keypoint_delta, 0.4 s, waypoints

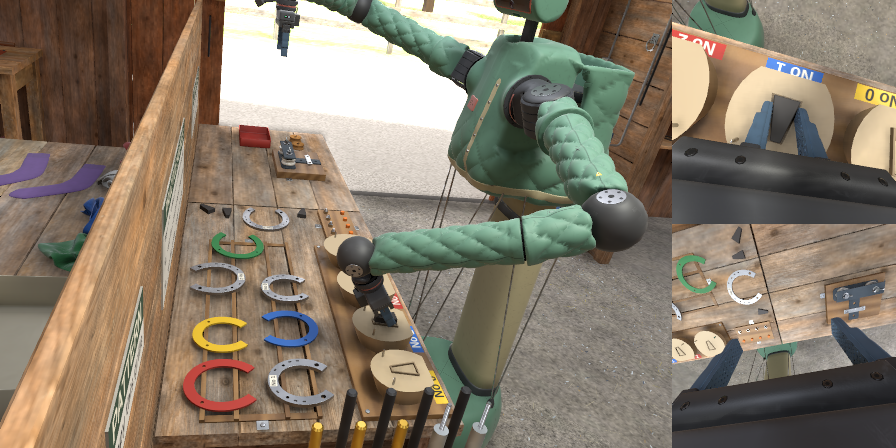R -133 293 1809, 0 100 0, -19 0 98, 110. L 235 737 1037, 50 84 21, 26 9 -96, 29. Base. Camera 1664, 7 44 89, 99 -15 0

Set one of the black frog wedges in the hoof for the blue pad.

R498501499501499499501499499 L499502500504501488497499513 B500500500
